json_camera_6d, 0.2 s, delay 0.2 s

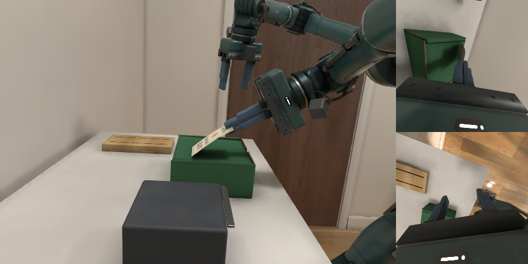R 100 -131 813, -14 91 38, 86 -8 51, 66. L 64 -11 545, -88 46 12, -47 -86 -21, 0. Base. Camera 243, 5 -97 -24
{"right": {"position": [0.100, -0.131, 0.813], "rotation": [-0.498, -0.399, 0.770, 0.856, -0.081, 0.511], "gripper": 0.066}, "left": {"position": [0.064, -0.011, 0.545], "rotation": [-0.011, 0.243, -0.970, -0.473, -0.856, -0.209], "gripper": 0.000}, "base": [0.000, 0.000, 0.000]}

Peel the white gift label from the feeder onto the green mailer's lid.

{"right": {"position": [0.101, -0.131, 0.813], "rotation": [-0.498, -0.399, 0.770, 0.856, -0.080, 0.511], "gripper": 0.066}, "left": {"position": [0.068, -0.017, 0.594], "rotation": [-0.020, 0.244, -0.970, -0.457, -0.865, -0.208], "gripper": 0.000}, "base": [0.000, 0.000, 0.000]}
